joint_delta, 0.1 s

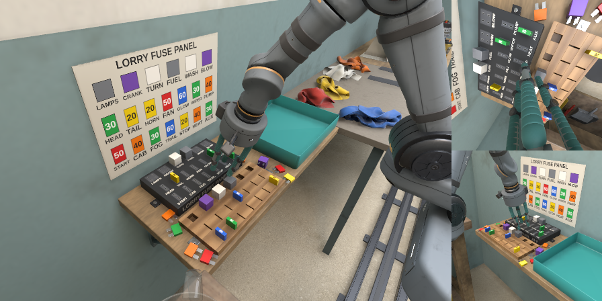R joints -2 -17 24 121 -23 20 59, 605 110 81, 32 1 -95, -46 -87 -17, 41. Torso joints 727. Base. Camera 265 519 542, 50 -62 -61, -76 -65 3

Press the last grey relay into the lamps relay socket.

R488506473553480481537500 B500500500
